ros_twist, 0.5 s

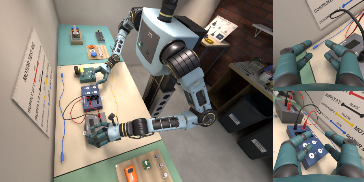R 368 -84 113, 71 67 -19, 67 -58 46, 31, tips 19 -24 131, 19 23 131, -19 23 131, -19 -23 131. L 437 283 132, 90 -25 -35, -39 -82 -43, 30, tips 18 23 131, 19 -23 131, -19 -23 131, -19 23 131. Base. Camera 422 521 703, -36 -57 -74, -92 35 18

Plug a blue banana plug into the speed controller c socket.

right_twist: {linear: {x: 0.217, y: -0.117, z: 0.016}, angular: {x: -0.92, y: -0.26, z: 0.19}}
right_gripper: {position: 0.031}
right_thumb: {thumb_x: 0.000, thumb_y: 0.000, thumb_z: 0.000}
right_index: {index_x: 0.000, index_y: 0.000, index_z: 0.000}
right_middle: {middle_x: 0.000, middle_y: 0.000, middle_z: 0.000}
right_ring: {ring_x: 0.000, ring_y: 0.000, ring_z: 0.000}
left_twist: {linear: {x: 0.160, y: -0.035, z: -0.002}, angular: {x: 0.65, y: 0.33, z: -0.45}}
left_gripper: {position: 0.030}
left_thumb: {thumb_x: 0.000, thumb_y: 0.000, thumb_z: 0.000}
left_index: {index_x: 0.000, index_y: 0.000, index_z: 0.000}
left_middle: {middle_x: 0.000, middle_y: 0.000, middle_z: 0.000}
left_ring: {ring_x: 0.000, ring_y: 0.000, ring_z: 0.000}
cmd_vel: {linear: {x: 0.000, y: 0.000}, angular: {z: 0.000}}
